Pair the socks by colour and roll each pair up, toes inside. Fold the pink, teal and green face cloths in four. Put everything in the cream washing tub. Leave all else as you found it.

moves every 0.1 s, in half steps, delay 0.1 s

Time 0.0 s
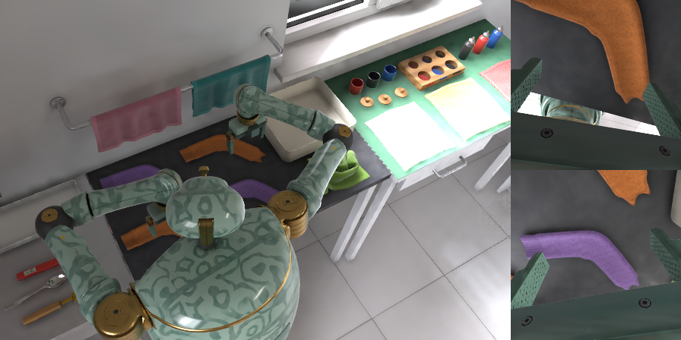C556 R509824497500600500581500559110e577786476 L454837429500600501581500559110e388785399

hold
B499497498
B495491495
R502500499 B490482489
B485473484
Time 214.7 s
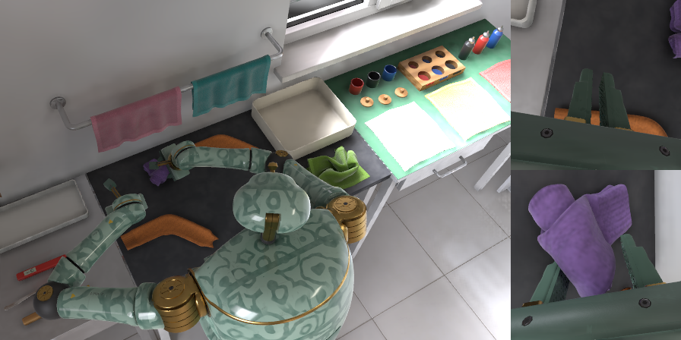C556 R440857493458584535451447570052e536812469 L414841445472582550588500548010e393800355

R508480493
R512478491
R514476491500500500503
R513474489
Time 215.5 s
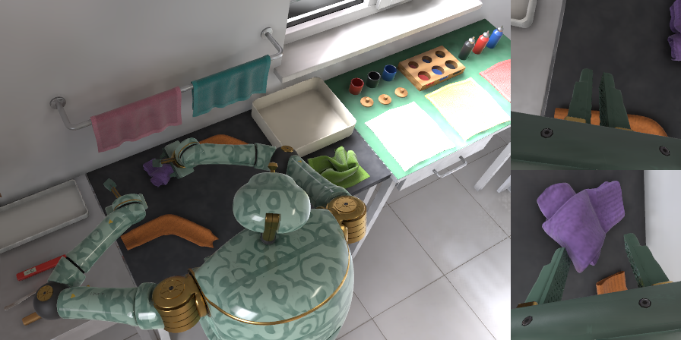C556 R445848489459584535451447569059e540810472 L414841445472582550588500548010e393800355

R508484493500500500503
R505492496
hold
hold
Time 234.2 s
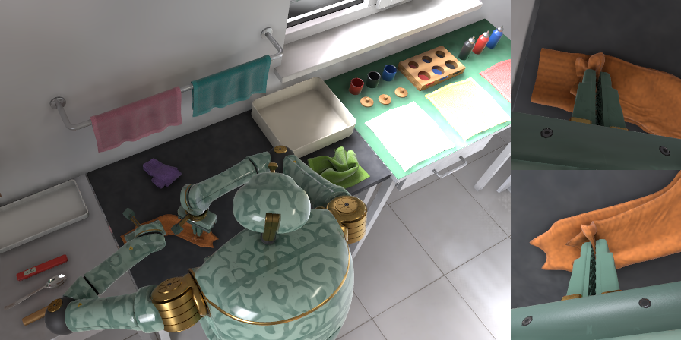C556 R473861434500600499411500545003e537809470 L426860432470582549585500552004e397814350

hold
L500500500
R502502499
L501500502
R499502498
R499502498 L500500500
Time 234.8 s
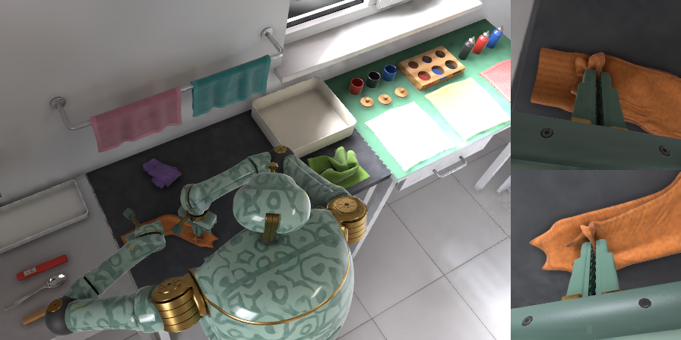C556 R473862434500600499411500545003e537809470 L426860432470582549585500552004e397814350

R500502500501500502510 L500500500501500497510
R504500499501500502507 L497500499501500497506
R506500498500500500513 L495500498500500500510
R507498495 L494500496
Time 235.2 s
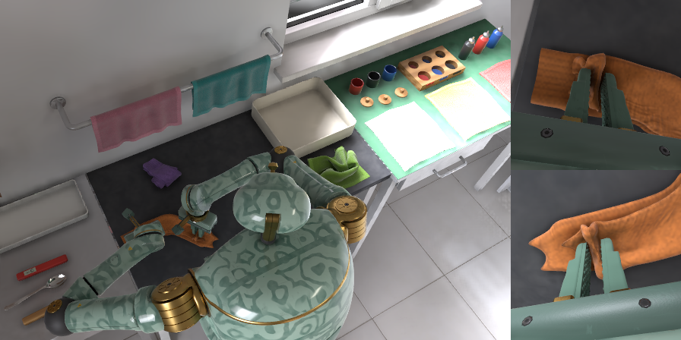C556 R474862434499600500411500545012e537809470 L426860432471582549585499552013e397814349

R507496495500500500506 L495498493500498500506
R507498497 L495498493
R507502497500500500506 L494500496500500500506
R507504495 L493502498
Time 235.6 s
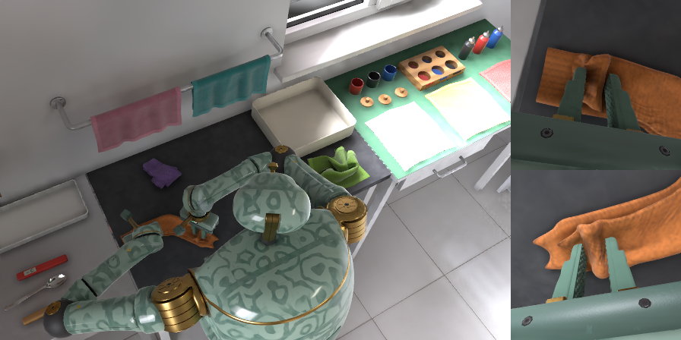C556 R475862433499600500411500545028e538809471 L425860431470582549585499553029e397813348

R507502495500500500506 L493502498500500500506
R507502497 L494502496
R507502497500500500506 L494502496500500500506
R507502497 L494500496
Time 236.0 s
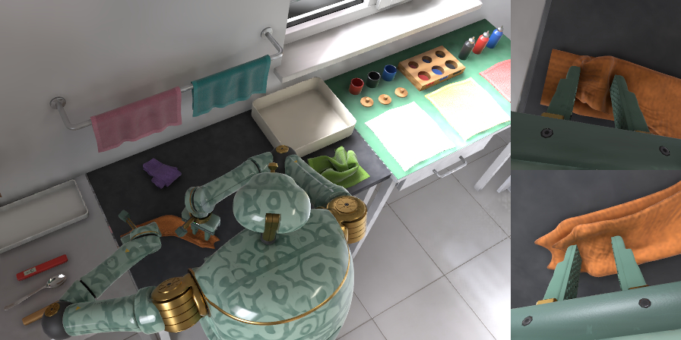C556 R476862432499600500410500545040e538809471 L423861431470582549585499553041e397812347

R507502497500500500506 L492500497500500500506
R507502495 L492502497
R507502495 L494502496
hold
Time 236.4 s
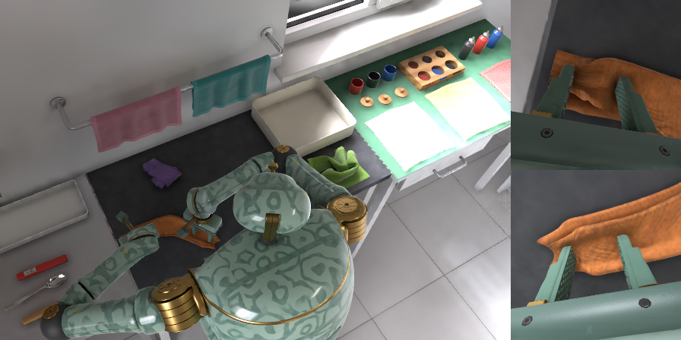C556 R477862432499600500410499545046e539809472 L422861430471582549585499552046e396811345

R504502499
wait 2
R502496499 L499496498
R502492499 L499490498
R500486500501500497500 L499480498
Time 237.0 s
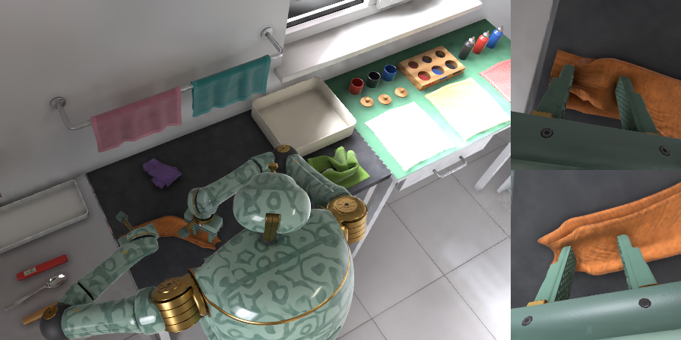C556 R478862431499600500411499545046e539809472 L422861430471582549585499552046e396811345

R498482501501500497503 L499474498499500503500
R494482502 L497470499
R487486505 L496466500
R476490511 L493462498
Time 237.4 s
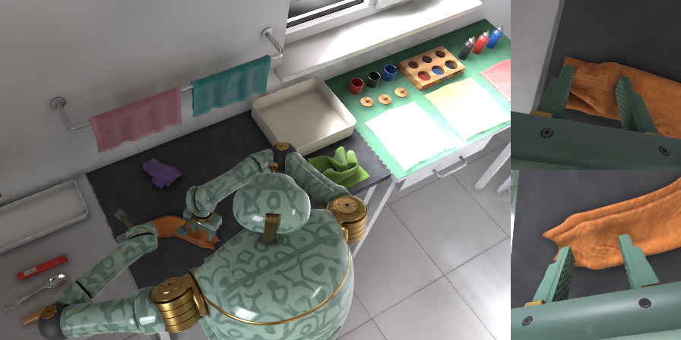C556 R477859432500600500410500545049e538806472 L421856430470582549585500552047e395809345

R468494517 L489460498
R464498518 L488460496
R462498519 L486458497
R466500517 L489460498
